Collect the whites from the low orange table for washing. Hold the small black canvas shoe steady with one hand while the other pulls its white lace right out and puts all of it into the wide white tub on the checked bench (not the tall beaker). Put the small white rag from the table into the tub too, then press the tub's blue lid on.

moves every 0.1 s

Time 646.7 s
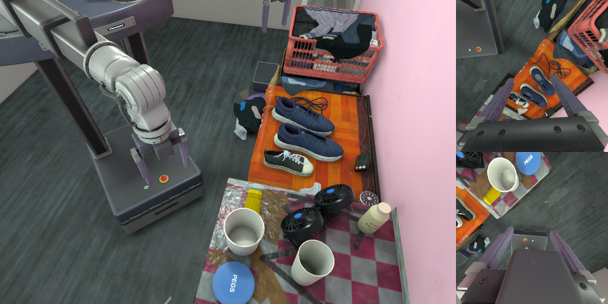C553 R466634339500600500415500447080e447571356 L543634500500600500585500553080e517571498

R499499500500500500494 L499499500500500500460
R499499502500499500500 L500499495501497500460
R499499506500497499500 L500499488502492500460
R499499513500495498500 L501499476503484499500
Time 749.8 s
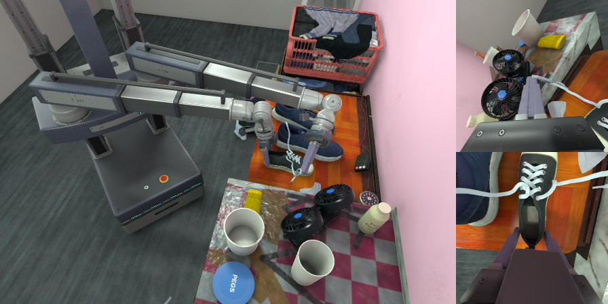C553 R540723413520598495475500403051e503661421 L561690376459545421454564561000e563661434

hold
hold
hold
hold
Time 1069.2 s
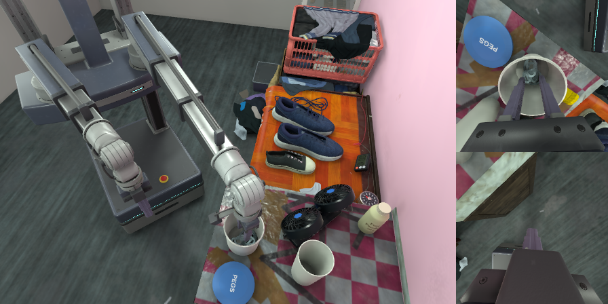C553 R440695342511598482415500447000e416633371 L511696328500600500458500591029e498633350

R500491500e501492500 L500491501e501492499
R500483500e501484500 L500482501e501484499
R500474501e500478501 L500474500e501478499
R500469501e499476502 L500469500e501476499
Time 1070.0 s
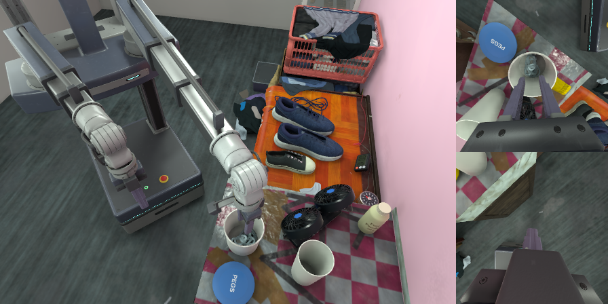C553 R440679342512597481415500447000e415618372 L511681328500600500458500591029e498618350

R500471500e501476499 L500470501e501476499
R500477501e502477497 L500476501e501477499
R500486501e502486498 L500485500e501486499
hold
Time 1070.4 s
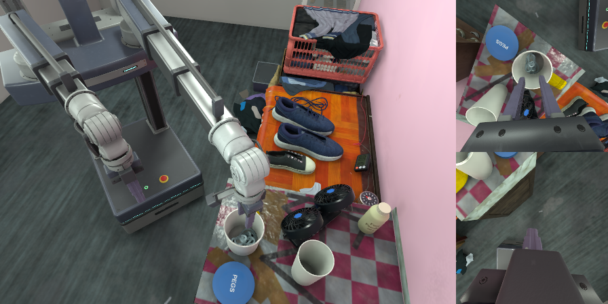C553 R440670342511598482415500447000e416609371 L511672328500600500458500591029e499609350

R500500500
hold
hold
L504499507500505500515
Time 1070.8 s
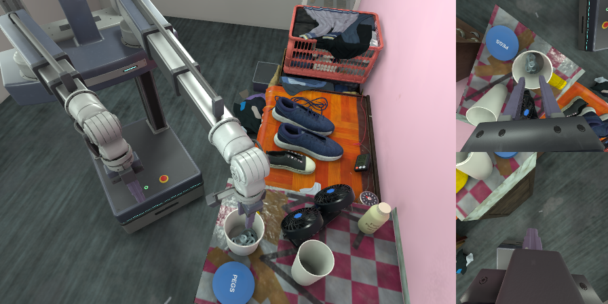C553 R440671342511598482415500447000e416609371 L511672328500600500458500591029e499609350

L510499516500512500500
L519499530499521500500
L526499540499529500500
L532499549498536500500
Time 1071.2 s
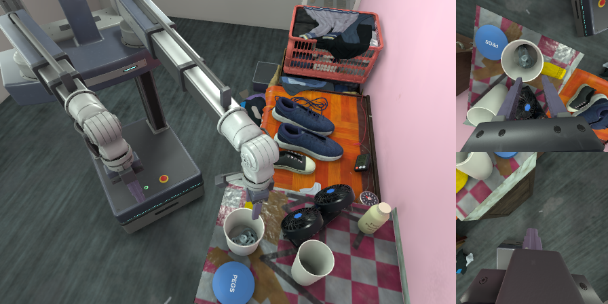C553 R440671342511598482415500447000e416609371 L518672338500600499482501598044e504609360

L534499552498539500500
L536499555498540500500
L536499553498541499500
L537499549498541498500
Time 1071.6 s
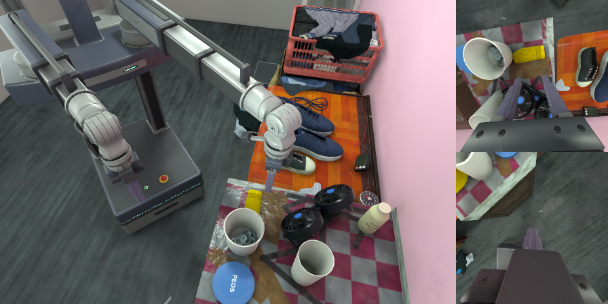C553 R440671342511598482415500447000e416609371 L532672358499600496535504594044e516609380

L538499543498540498500
L543499533498540498500
L546499525497540498500
L549499518497540497500
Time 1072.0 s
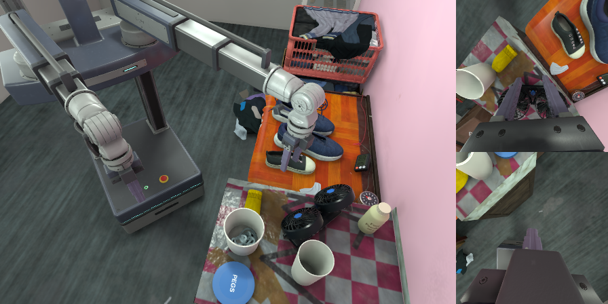C553 R440671342511598482415500447000e416609371 L548672372498600493579506561044e531609393

L549498516497540497500
L550498514497540496500
L549498515497540496500
L546498514497538496500
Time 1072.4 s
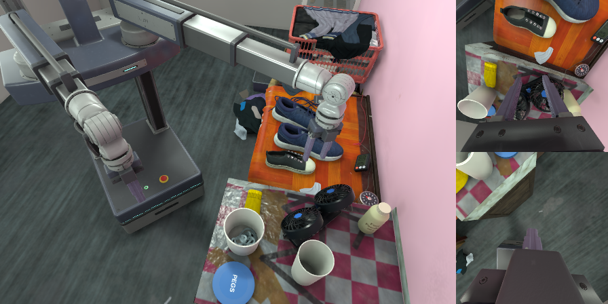C553 R440671342511598482415500447000e416609371 L568672378498599490599503512044e549609400

L542498513497535496500
L532498509497527497500
L521498507498518498500
L510498503499509499500
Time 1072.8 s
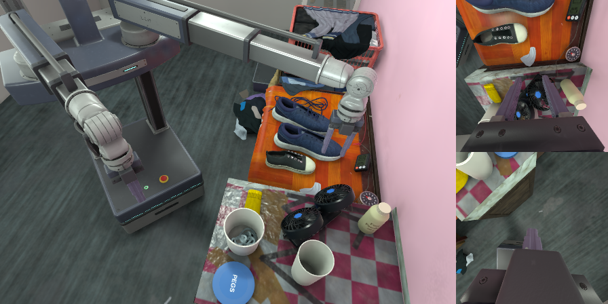C553 R440671342511598482415500447000e416609371 L582672382497599487596500474044e562609404

hold
hold
hold
hold
L499499500
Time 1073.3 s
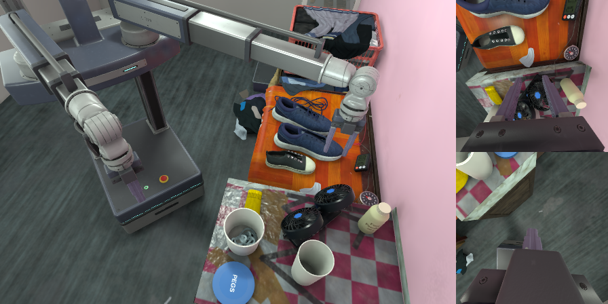C553 R440671342511598482415500447000e416609371 L583672383497599487596499471044e563609404

R499502500 L499501500
R499506500e500507500 L499506500e499507500
R499513500e500513500 L499512500e499513500
R500518500e500519500 L500518500e499519500
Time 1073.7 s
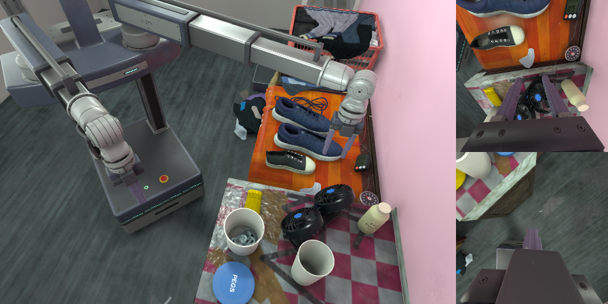C553 R440674342511598482415500447000e416612371 L583675383497599487596499471044e563612404

R500523500e501522499 L500523500e499522500
R500528500e502524498 L500527500e499524499
R499530500e502524497 L499530500e499524498
R499530500e501524498 L499530500e499524499
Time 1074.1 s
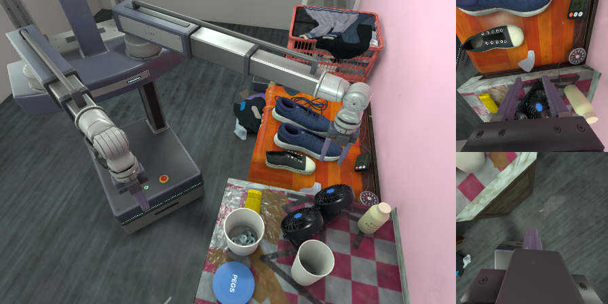C553 R440684342511598483415500447000e416621371 L583685382497599487596499471044e563621404

R499530500e501524499 L499530501e499524499
R499529501e501524499 L499529501e499524500
R499529501e500524500 L500529501e499524500
R499529500e500524500 L500529500e500524500
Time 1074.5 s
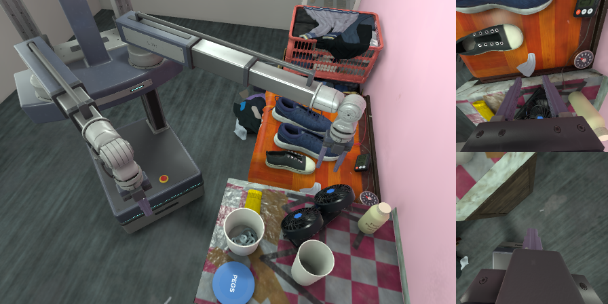C553 R440694342511598483415500447000e416631371 L583695383497599487596499471044e563631404

R500530500e501524499 L500530500e500524499
R500530500e501524499 L499530500e499524499
R500530500e501524499 L499529500e499524499
R499529500e500524500 L499528500e499524500
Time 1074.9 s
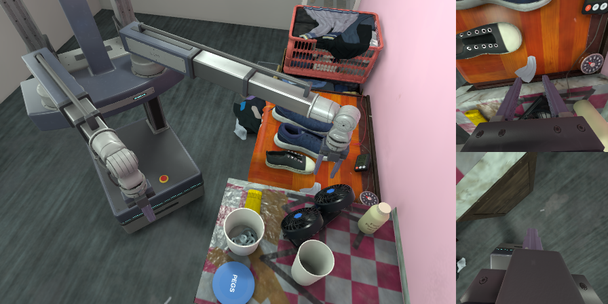C553 R440704342511598483415500447000e416641371 L583705383497599487596499471044e563641404

R499529500e500524500 L500529500e499524500
R499529500e500524500 L500529500e500524500
R500530500e501524499 L500530500e499524499
R500530500e501524499 L499529500e499524500
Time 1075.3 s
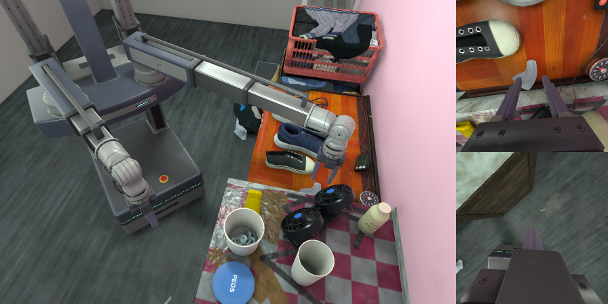C553 R440714342511598483415500447000e416651371 L583715383497599487596499471044e563651404

R500529500e501524500 L499529500e499524500
R499528500e500524500 L499528500e499524500
R499525500e499524501 L500525500e500524501
R499520500e499521502 L500520500e500521502
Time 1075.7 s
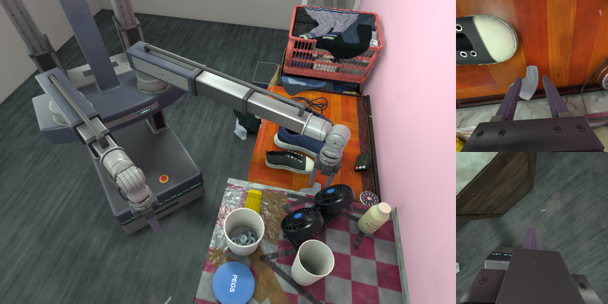C553 R440724342511598483415500447000e416661371 L583725383497599487596499471044e563661404

R500512500e499513501 L500512501e500513501
R500504501
hold
hold
hold
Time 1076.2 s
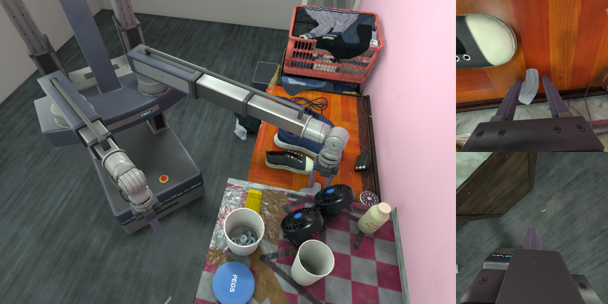C553 R440726342511598482415500447000e416665371 L583727383497599487596499471044e563665404

L499499500500500499460
L499499500500500499460
L499499500500500500460
hold
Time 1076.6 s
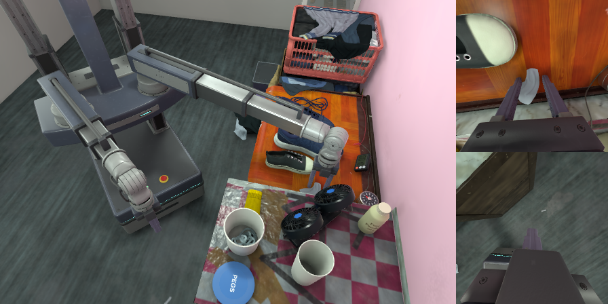C553 R440726342511598482415500447000e416665371 L583727383498599487596498471041e563665404

L500499500500500500460
hold
hold
hold
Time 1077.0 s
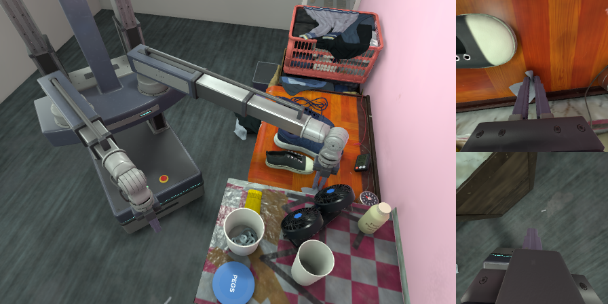C553 R440726342511598482415500447000e416665371 L583727383497599487596499471005e563665404

hold
hold
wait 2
R499498500 L500498500
R499495500e500496499 L500494500e500496500
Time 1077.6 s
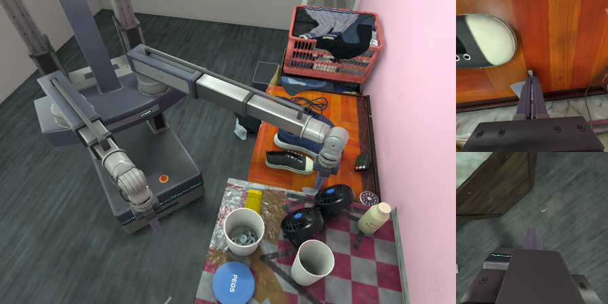C553 R440726342511598482415500447000e416665371 L583727383497599487596499471002e563665404

R499489500e500490499 L499489500e500490500
R500483500e501484499 L499483500e500484500
R500478500e500480500 L499477500e500480500
R500473500e500477500 L500473500e501477501
